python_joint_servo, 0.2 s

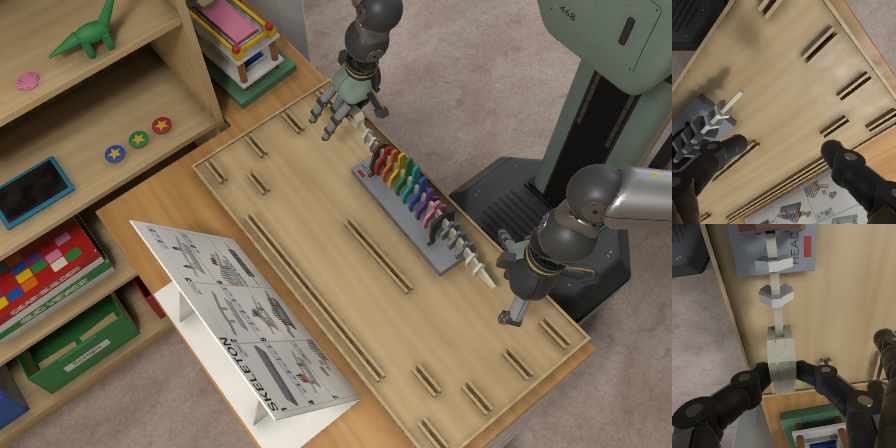R joints 120 39 -125 119 -76 8 167, 468 -261 138, 3 -19 -98, 100 -4 4, 13, tips 0 -17 144, 23 78 145, 0 14 146, -23 78 145. L joints 121 49 -117 110 -71 16 11, 533 238 202, 11 -13 -98, 76 65 0, 60, tips 0 40 145, 23 -102 129, 0 -38 146, -23 -103 129. Torso joints 684. Base. Camera 971 438 1258, -25 -40 -88, -79 61 -5
right.servo_j([2.092, 0.681, -2.174, 2.081, -1.334, 0.140, 2.910])
right.gripper.move(0.013)
right.move_thumb(0.000, -0.017, 0.144)
right.move_index(0.023, 0.078, 0.145)
right.move_middle(0.000, 0.014, 0.146)
right.move_ring(-0.023, 0.078, 0.145)
left.servo_j([2.120, 0.853, -2.037, 1.918, -1.232, 0.285, 0.194])
left.gripper.move(0.060)
left.move_thumb(0.000, 0.040, 0.145)
left.move_index(0.023, -0.102, 0.129)
left.move_middle(0.000, -0.038, 0.146)
left.move_ring(-0.023, -0.103, 0.129)
torso.move(0.684)
base.move(0.000, 0.000, 0.000)

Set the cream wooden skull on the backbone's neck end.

right.servo_j([2.089, 0.680, -2.174, 2.081, -1.333, 0.137, 2.911])
right.gripper.move(0.000)
right.move_thumb(0.000, -0.005, 0.139)
right.move_middle(0.000, -0.004, 0.138)
left.gripper.move(0.061)
left.move_thumb(0.000, 0.041, 0.145)
left.move_middle(0.000, -0.038, 0.147)
left.move_ring(-0.023, -0.102, 0.129)
